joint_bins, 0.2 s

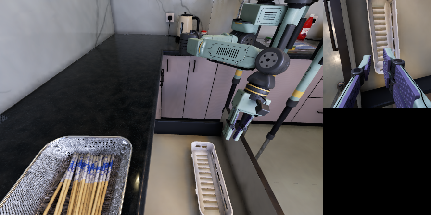R joints -27 94 -84 101 -105 93 42, 398 555 819, 25 23 -94, 97 -12 23, 22. Torso joints 571. Camera 628 927 1198, 3 -80 -60, -100 -5 1

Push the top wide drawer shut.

103 147 112 135 134 145 162 47 127
